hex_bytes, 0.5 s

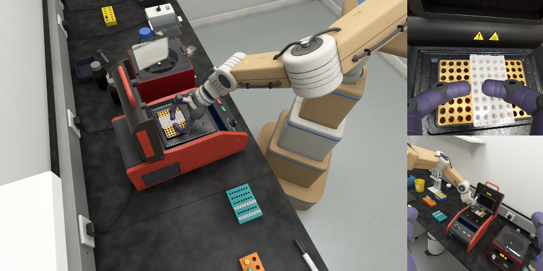R 373 193 954, -57 19 -80, -82 -20 54, 126, tips 0 -74 146, 0 74 147. L -106 677 471, -68 73 -10, -35 -20 91, 10, tips 0 15 131, 0 -12 131. Camera 878, -1 85 53, 100 1 0

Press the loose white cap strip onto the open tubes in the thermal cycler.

80080080080080080000080080080080080080081E7A680F800800800E6C8007F48018008067F3
